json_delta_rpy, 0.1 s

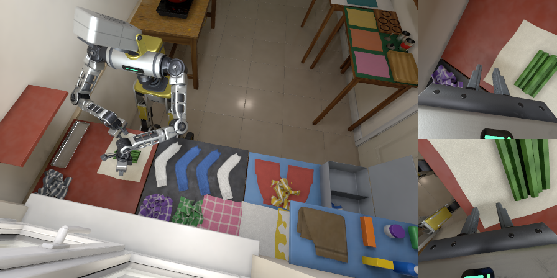R 345 -81 834, 0 0 -100, 99 -17 0, 39. L 581 46 922, 39 -24 -89, -88 -39 -29, 25. Base. Camera 781 557 1980, -43 -9 -90, -24 97 2

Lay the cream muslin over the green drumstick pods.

{"left": {"position": {"x": -1.2, "y": 1.4, "z": -3.5}, "rotation": {"roll": 2.1, "pitch": 2.8, "yaw": -2.1}}}
